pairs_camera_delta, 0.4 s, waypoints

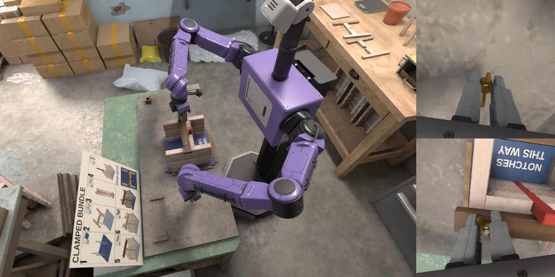R -117 -97 1077, 2 56 83, 49 72 -49, 17. L -63 255 1000, 2 56 83, 83 -47 30, 17. Base. Camera 1042, -2 -56 -83

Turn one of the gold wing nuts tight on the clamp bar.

R: position x=+1 y=+6 z=-4 rotation rx=+1.2 ry=+27.6 rz=+40.5 grip=-5 | L: position x=+0 y=+0 z=+0 rotation rx=+0.0 ry=-0.1 rz=+0.1 grip=-17 | base forward=+0 left=+0 turn_left=+0.0
